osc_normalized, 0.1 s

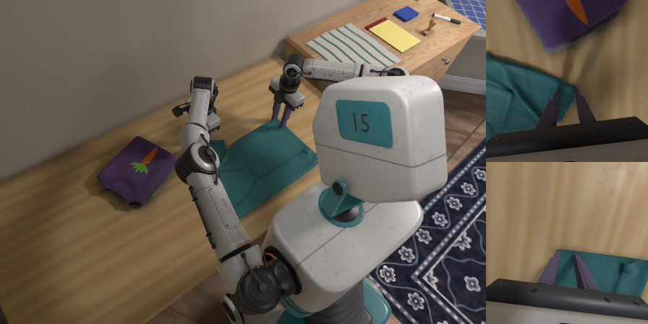R 526 -286 23, 0 0 -100, -100 -4 0, 34. L 594 14 21, 0 0 -100, 100 4 0, 34. Base. Camera -59 455 1027, 41 -41 -81, -60 -79 10

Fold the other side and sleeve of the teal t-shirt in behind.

[0.000, 0.000, 0.000, 0.000, 0.000, 0.000, 0.46, 0.001, 0.000, -0.011, 0.000, 0.000, 0.000, 0.47, 0.000, 0.000, 0.000]
